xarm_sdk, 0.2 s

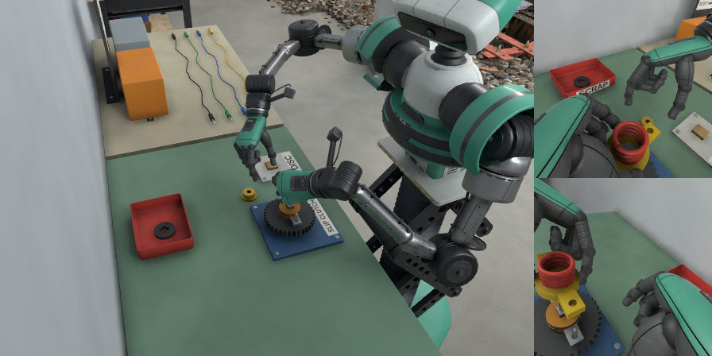R 432 -109 144, -20 35 -92, 83 56 3, 45, tips 15 6 124, 15 88 125, 7 44 74, -10 40 66, -22 40 59. L 396 -12 160, -28 -61 -74, -92 40 2, 30, tips 15 -16 124, 15 -76 126, 7 -45 63, -10 -43 56, -22 -41 51. Base. Camera 743 728 869, -27 -71 -65, -94 35 1
right.set_servo_cartesian([432.3, -109.3, 144.0, 177.9, -23.4, 125.2])
right.set_gripper_position(397)
right.move_thumb(14.8, 6.0, 124.4)
right.move_index(14.7, 87.6, 125.5)
right.move_middle(6.6, 44.0, 73.8)
right.move_ring(-9.7, 40.2, 65.8)
right.move_little(-21.6, 39.7, 59.0)
left.set_servo_cartesian([395.8, -11.8, 160.4, 178.6, -42.0, -112.4])
left.set_gripper_position(266)
left.move_thumb(15.4, -15.8, 124.3)
left.move_index(14.8, -76.5, 125.7)
left.move_middle(6.5, -45.1, 62.9)
left.move_ring(-10.4, -43.1, 55.8)
left.move_little(-21.9, -41.5, 51.3)
base.move(0.0, 0.0, 0.0)

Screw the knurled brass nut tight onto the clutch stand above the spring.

right.set_servo_cartesian([438.9, -125.5, 130.1, 177.7, -16.7, 131.7])
right.set_gripper_position(399)
right.move_thumb(14.8, 5.5, 124.4)
right.move_index(14.8, 87.5, 125.5)
right.move_middle(6.6, 44.0, 73.9)
right.move_ring(-9.7, 39.8, 65.2)
right.move_little(-20.7, 38.8, 59.7)
left.set_servo_cartesian([394.1, -16.5, 143.1, 178.7, -42.2, -112.4])
left.set_gripper_position(134)
left.move_thumb(18.0, -39.8, 119.2)
left.move_index(17.3, -53.0, 120.3)
left.move_middle(6.5, -45.1, 62.8)
left.move_ring(-10.7, -43.4, 55.5)
left.move_little(-21.5, -41.4, 51.4)
base.move(0.1, 0.1, 0.0)
